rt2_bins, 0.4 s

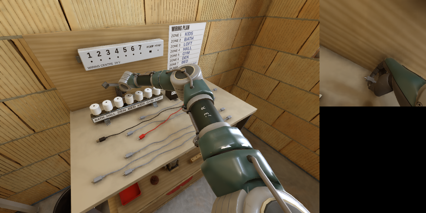R 788 -167 29, 14 17 -98, 99 -8 13, 2, tips 15 34 122, 16 58 124, 6 45 63, -10 43 56, -22 42 51. Base. Head -33 41. Camera 128 -49 498, 63 -41 -66, -54 -84 0

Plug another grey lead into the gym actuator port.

0 113 117 174 100 106 151 255 128 123 130 127 134 131 128 128 129 128 127 129 129 128 129 128 128 128 128 128
